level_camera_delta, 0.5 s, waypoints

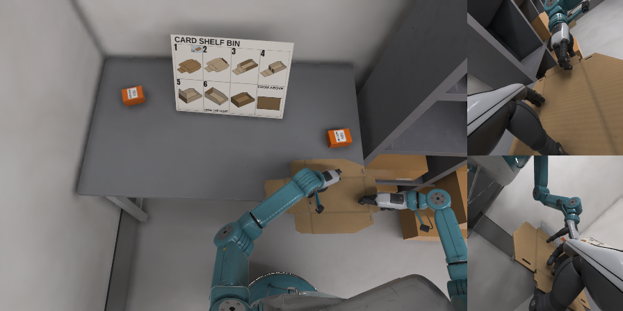R 469 1170 273, -37 93 7, -91 -37 18, 27, tips 16 18 107, 16 77 107, 6 44 75. L 318 1152 337, 4 100 -1, -85 3 -53, 96, tips 15 13 123, 21 -106 124, 4 -105 125. Base. Camera 1167, 0 93 37, 100 1 0

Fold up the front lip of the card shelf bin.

R482465514500500500501t500500500i500500500m500499499 L499509499498500502500t500500501i500500500m500498500 B500500500
